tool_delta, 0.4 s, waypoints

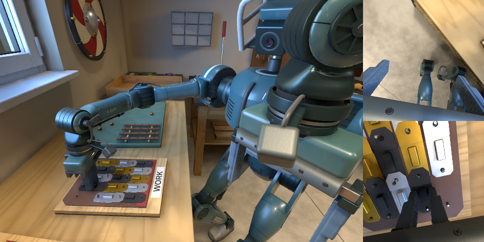R -260 416 392, 0 100 0, -2 0 -100, 19. L 125 205 167, 0 100 0, -58 0 82, 110. Base. Camera 455, 1 46 89, 100 -2 0

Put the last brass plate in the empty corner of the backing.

R493486462500500499500 L500500500 B500500500
